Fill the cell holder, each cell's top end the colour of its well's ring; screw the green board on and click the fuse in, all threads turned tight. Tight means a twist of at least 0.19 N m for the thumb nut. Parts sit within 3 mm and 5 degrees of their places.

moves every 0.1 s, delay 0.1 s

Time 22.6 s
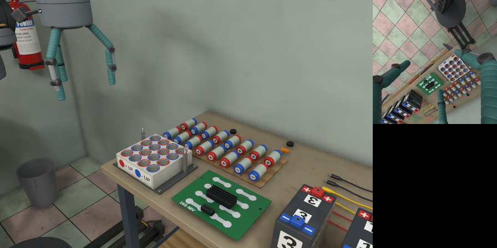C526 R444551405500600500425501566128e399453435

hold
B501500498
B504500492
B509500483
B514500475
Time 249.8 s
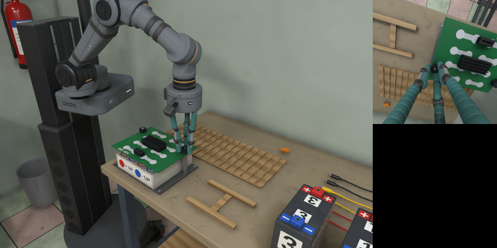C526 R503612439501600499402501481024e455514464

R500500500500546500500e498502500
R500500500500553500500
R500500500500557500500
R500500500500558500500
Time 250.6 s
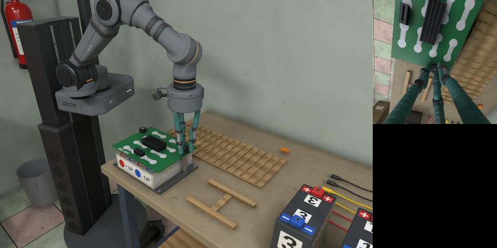C526 R503612439500600499488501599023e455515464

R500500500500557500500
R500500500500557500500
R500500500500558500500
R500500500500558500500
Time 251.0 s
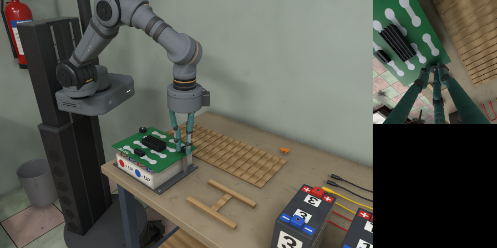C526 R503612439500600500568500574023e455515464

R500500500500558500500e498500500
R500500500500557500500
R500500500500557500500
R500500500500558500500
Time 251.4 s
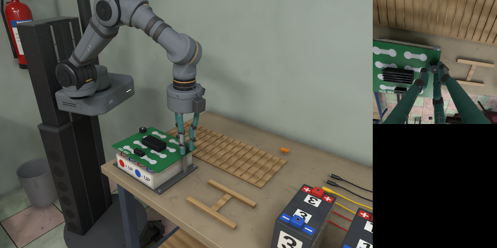C526 R503612439500600500600500496023e455515464

R500500500499558500500e498501501
R500500500500558500500
R500500500500557500500
R500500500500557500500
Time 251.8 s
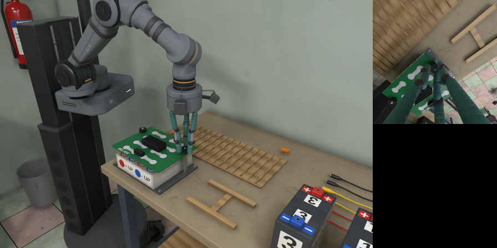C526 R503612439501600500562499421023e455515464

R500500500500558500500
R500500500500557500500
R500500500500549500500
R500500500500540500500e499502500
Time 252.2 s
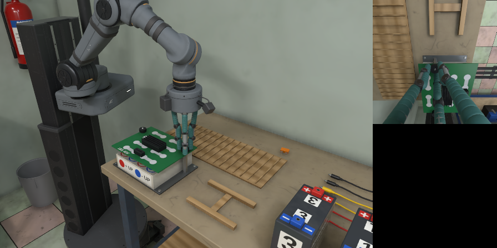C526 R503612439501600499485500401023e455514464

R500500500500527500500
R500500500500516500500
hold
R500500500500502500500
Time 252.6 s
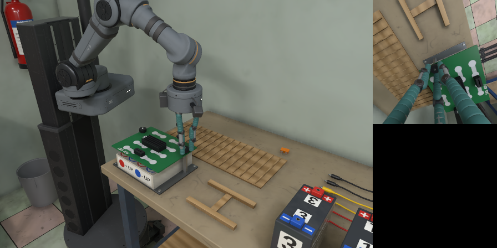C526 R503612439501600499458500409023e455514464

hold
hold
R500500500500498500510
R500500500500495500500
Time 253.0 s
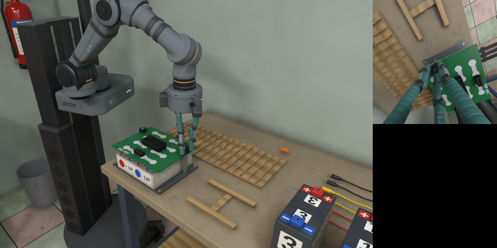C526 R503612439501600499458500409024e455514464

R500500500500491500500
R500500500500486500500
R500500500500476500500
R500500500500465500500
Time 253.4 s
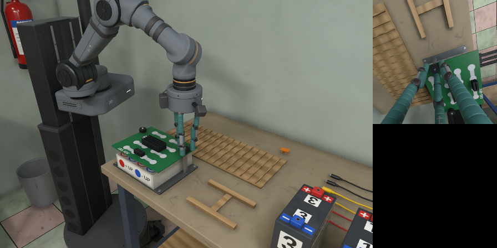C526 R503612439501600499480499402033e455514464

R500500500500454500500
R500500500500446500500
R500500500500443500500
R500500500500443500500e499503499
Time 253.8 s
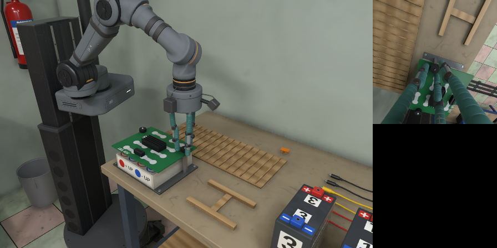C526 R503612439501600499554499416033e455514464

R500500500500443500500
R500500500500442500500
R500500500500442500500
R500500500500442500500
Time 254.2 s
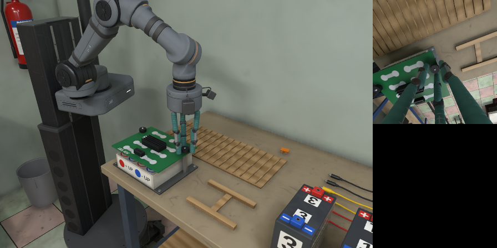C526 R503612439501600500599499486033e455515464

R500499500500442500500
R500500500500442500500
R500500500500442500500
R500500500500442500500e499503499
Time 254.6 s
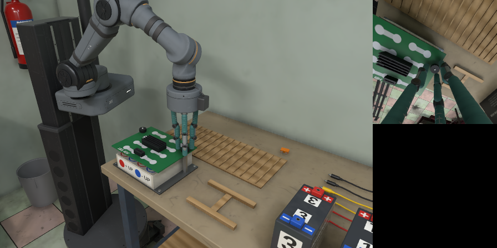C526 R503612439501600500574500568033e455514464

R500500500500443500500
R500500500500443500500
R500500500500442500500
R500500500500442501500
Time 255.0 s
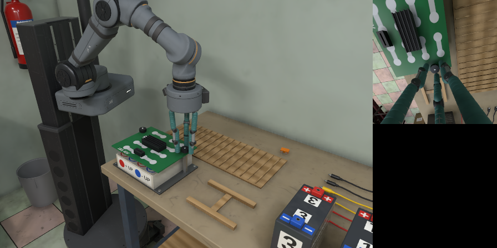C526 R503612439501600500496500600033e455515464

R500500500500442500500
R500500500500442500500
R500500500500443500500
R500500500500443500500e499503499
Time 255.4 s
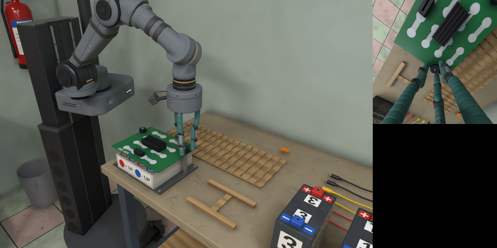C526 R503612439501600500421500561033e455514464

R500500500499442500500
R500500500500443500500
R500500501500451500500
R500501500500461500500
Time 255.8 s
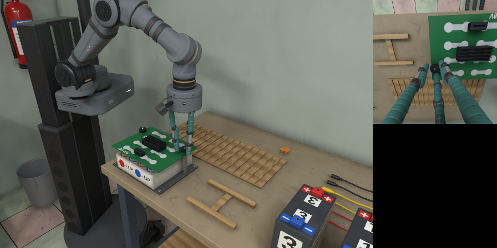C526 R503612439500600500401500484033e455515464

R500500500500473500500
R500500500500484500500
R500500500500493500500
hold
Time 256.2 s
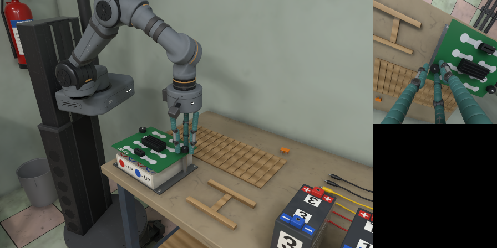C526 R503612439500600500410500457033e455515464

hold
R500500500500502500481
R500500500500505500500
R500500500500509500500
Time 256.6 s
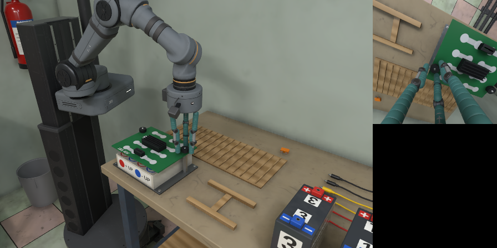C526 R503612439500600500408500460027e455515464

R500500500500514500500
R500500500500524500500
R500500500500535500500
R500500500500546500500e499501500
